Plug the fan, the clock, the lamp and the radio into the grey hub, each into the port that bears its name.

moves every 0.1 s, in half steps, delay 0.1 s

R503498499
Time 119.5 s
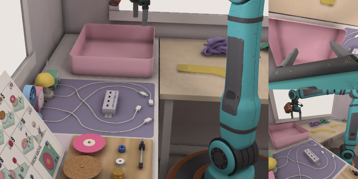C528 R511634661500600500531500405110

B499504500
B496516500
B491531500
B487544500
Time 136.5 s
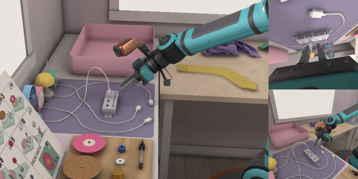C528 R495664562428569497505500400025

R546484463504482453500
R544488457506482454500
R541490456507482454500
R539494455508482453500
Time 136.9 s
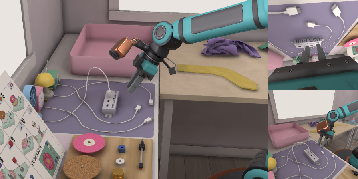C528 R502662556449586493515500401025

R535496453510482454500
R533500452510482454500
R530500450511482456500
R527504451511482456500
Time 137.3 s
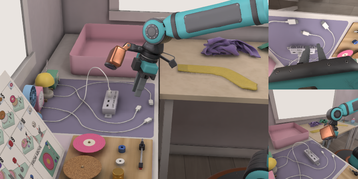C528 R508662548474596494525501403025

R524506454513482457500
R523510455514482455500
R521512459516482456500
R517514462517482457500
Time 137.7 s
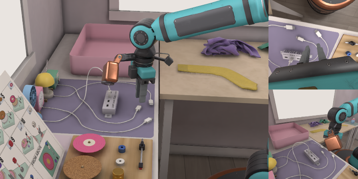C528 R512664540500600500535501406025

R515516467517482457500
R511520470519482458500
R510520476518484460500
R506520483517486466500
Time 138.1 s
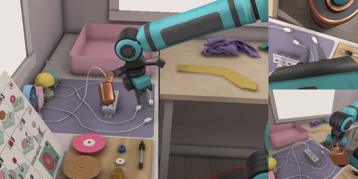C528 R514667535523597512545501411025

R505516491515488471500
R505512496510492480500
R504508497507494486500
hold
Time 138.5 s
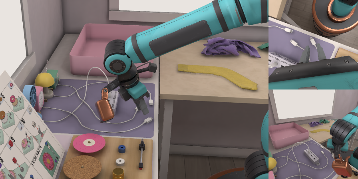C528 R514670533537591522551500414025

hold
hold
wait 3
R512516506500500500505
R522532514500498500500
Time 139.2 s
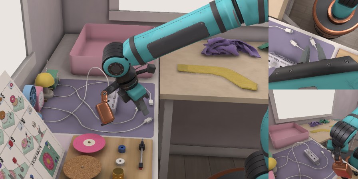C528 R514670533538589523551500414025

R525544517
R521544515
R513538509
R507530504
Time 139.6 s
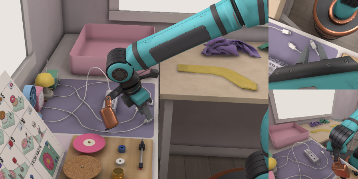C528 R518676535538589523552500415030

R504518500
R503510499
R503504499
hold
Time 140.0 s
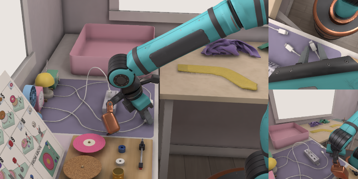C528 R518681536538589523552500415030

hold
R502500501500500500470
hold
hold
hold
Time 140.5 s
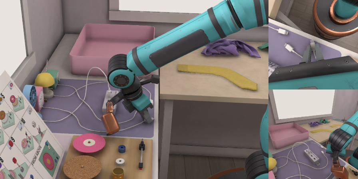C528 R518681536539589523552500415015

R503500499
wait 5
R502486501499500502500
R501470503496502507500
R499452506491508518500
R497442510485512530500
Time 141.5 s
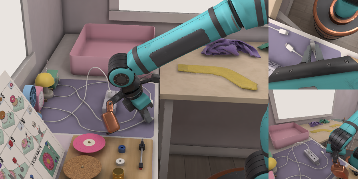C528 R518679536538590523552500415015

R494442517481516537500
R490444524479518541500
R486450531479518541500
R485454535481518542500
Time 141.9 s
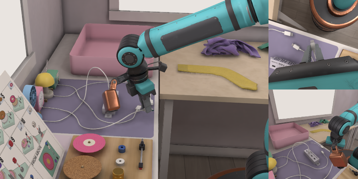C528 R517670539522597511545500411015

R482460540483518543500
R480464544484518544500
R478470547487516543500
R477476549487516543500
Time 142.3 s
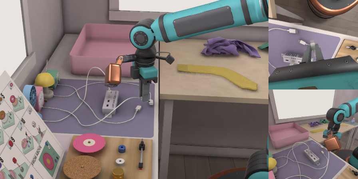C528 R514664545498600499535500406015

R475480550489518544500
R471484553488518546500
R471488553490518546500
R468490553491518545500
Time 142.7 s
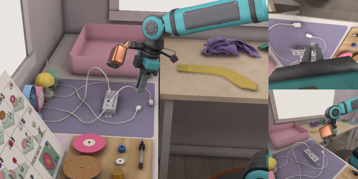C528 R509660553474596493526500403015

R467494551493518546500
R466498550493518546500
R466502550494518546500
R465504547496518547500
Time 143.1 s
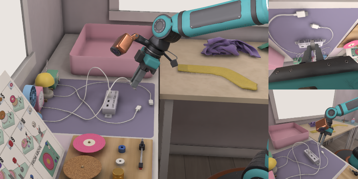C528 R504660561449586491516500401015

R465506543497518546500
R464508540497520546500
R464510536499520547500
R465512529500520545500
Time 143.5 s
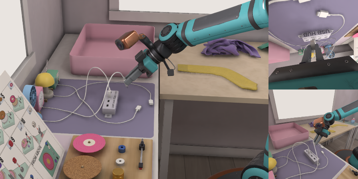C528 R497661569428569495506500400015

R469510522501516541500
R474508516501514534500
R477508511502510523500
R480506508502506514500
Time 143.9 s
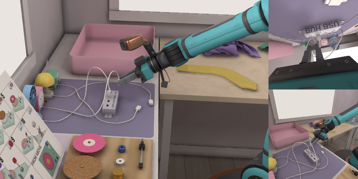C528 R492663573414550503497500400015

R487504504
hold
hold
R501498498
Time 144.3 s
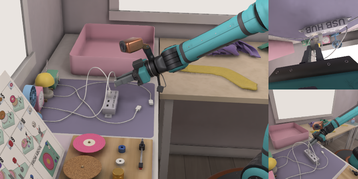C528 R489664574411545505494500400015

hold
hold
hold
hold
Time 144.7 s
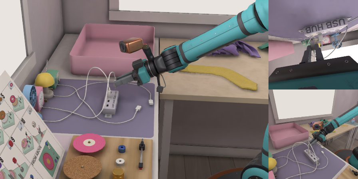C528 R489664574411545505494500400015

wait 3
R496508500
R491516500
R484522501
R482516500
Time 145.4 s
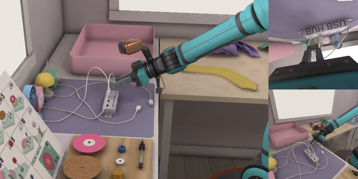C528 R487666574411545505494500400015

R484510501
R487504500
R493502501
R496500500
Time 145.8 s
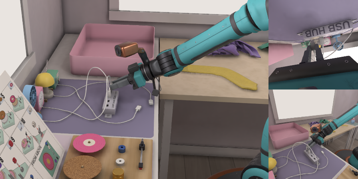C528 R485668574411545505494500400015

R500502500
R501504498
R501508498
R501508498
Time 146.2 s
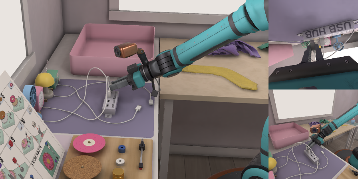C528 R484669574411545505494500400015

R503506499
R503504499498500499500
R503504499
hold
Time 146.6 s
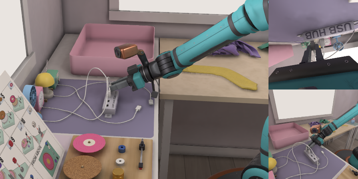C528 R484670574410544505494500400015

hold
R503512499
R503520499
R503524499
R501526498
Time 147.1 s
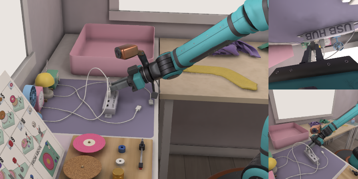C528 R484670574410543505494500400015

hold
hold
hold
R503508499
R503502499
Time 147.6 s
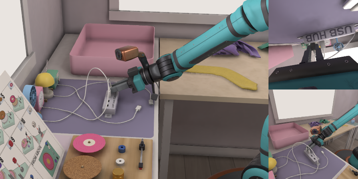C528 R484672574410543505494500400015

R503496499
R503494499
hold
hold
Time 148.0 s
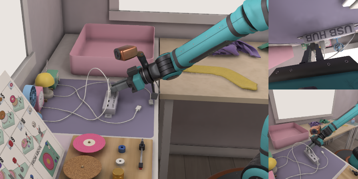C528 R484672574411545505494500400015

hold
R503494499500500500510
hold
hold
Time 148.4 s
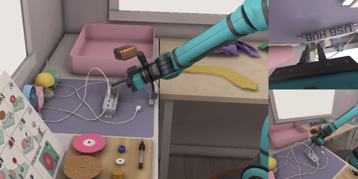C528 R484671574411545505494500400025

hold
R503496499
R514490498
R526484498
R538478495499500488500
R544474493499500475500
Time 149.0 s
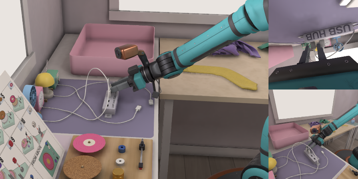C528 R486670574411545505494500400025

R547472495498500463500
R549472496499500459500
R549474496497506458500
R547478495497512458500
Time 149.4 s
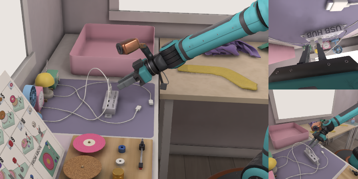C528 R493666573420559504495500400025

R545482496496522460500
R543484495495530462500
R538486495495536466500
R538488495492538467500
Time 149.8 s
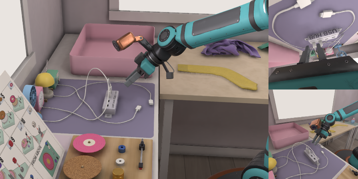C528 R500663572436576509485499401025

R536490496491540469500
R536490496489540468500
R534494495489540470500
R532494494487538469500
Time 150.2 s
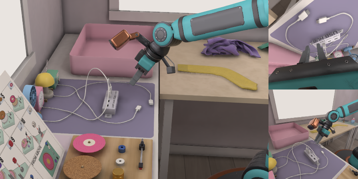C528 R505662571454587517464499407025

R530496493484538469500
R530498495483538471500
R528500494481538472500
R528500494480538474500
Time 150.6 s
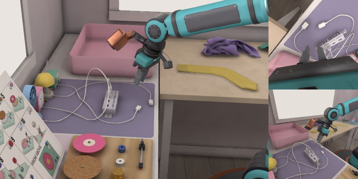C528 R510662570474595517444499417025

R526502493477538475500
R526502493476538477500
R523504494476538477500
R522506493475538478500
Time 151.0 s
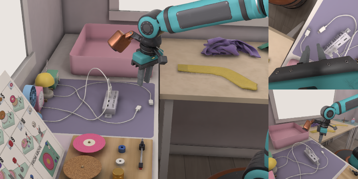C528 R514662569491599508427499431025

R522506493474538480500
R519508494472538481500
R519510494471538483500
R516512495470538485500
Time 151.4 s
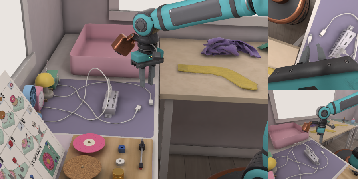C528 R518664568503600494414500449025

R513512496469538486500
R513512496470538489500
R511514496469538491500
R509514496468536493500
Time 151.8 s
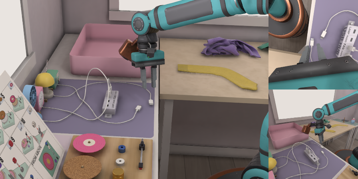C528 R520666568508597475405500469025

R508514497470534494500
R505512498473530495500
R504510497479524498500
R503506499485516499500
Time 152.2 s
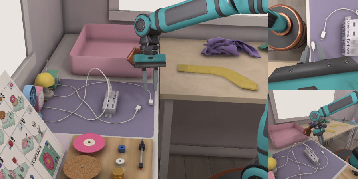C528 R521669567505591458401500489025

R503502499491510500500
hold
hold
hold
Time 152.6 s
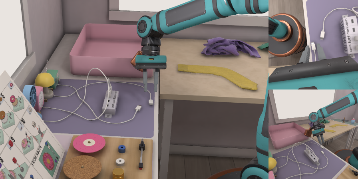C528 R521670567502587451400500497025

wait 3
R503516499
R505534498
R507546499
R507546499
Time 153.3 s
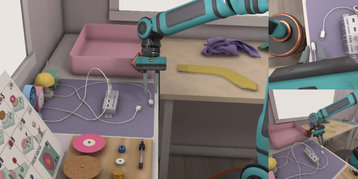C528 R521672567502587451400500497025

R505538498
R503528499
R503518499
R503512499
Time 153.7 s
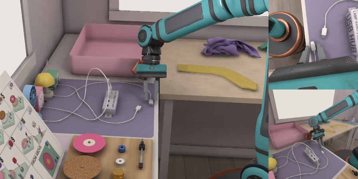C528 R522679567502587451400500497025

hold
hold
hold
R503500499502500501475
hold
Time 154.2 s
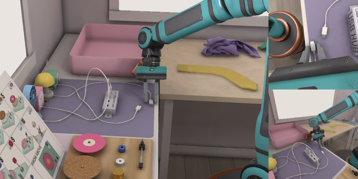C528 R522681567501587451400500497025

hold
hold
R501494498502498501500
R501480498504498500500
R500466496511490501500
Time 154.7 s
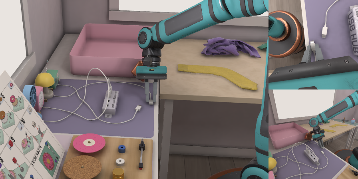C528 R522680567501588452400500497015

R498454495520480501500
R496452494528468503500
R495454493531464505500
R491456491532462507500
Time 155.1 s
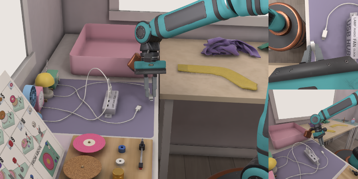C528 R521674567506593463401500485015

R489460490531462509500
R488462489530462511500
R487466486529462513500
R485470486530462515500
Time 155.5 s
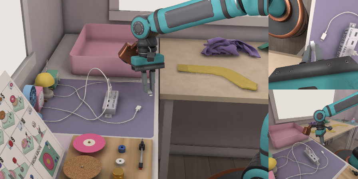C528 R519668565507598481407500463015

R485472486530462515500
R483476485529462517500
R481478484527462518500
R480480483525460522500
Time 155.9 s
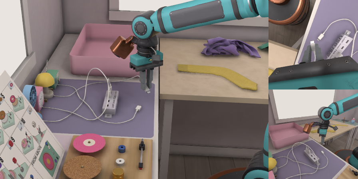C528 R516664563501600499417500444015

R478482482524460523500
R477484479524462523500
R476486481523462525500
R474488480520462526500
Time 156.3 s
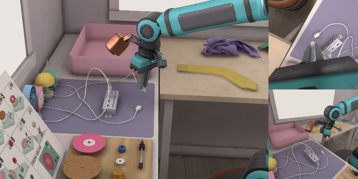C528 R512661560487598512432500427015

R473492482519462528500
R473494482517462529500
R473494482517462529500
R473496482516462531500
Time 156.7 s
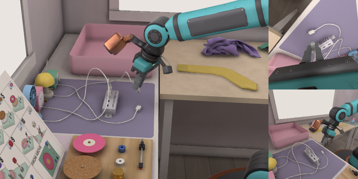C528 R508660557471594518448500415015

R473498482513462531500
R472500484511460532500
R470502485509460531500
R470502485508462533500
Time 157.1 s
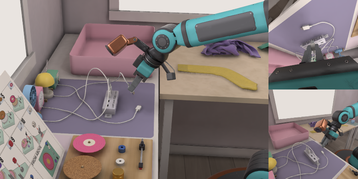C528 R503660554450585515471500404015

R471504487506462532500
R469504486505468534500
R466506487503478538500
R465508489504488540500
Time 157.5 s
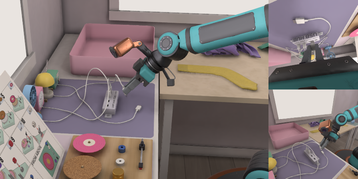C528 R497661551433574506491500400015

R468508493503496538500
R471508494502500535500
R475508496502500530500
R479506498502500526500
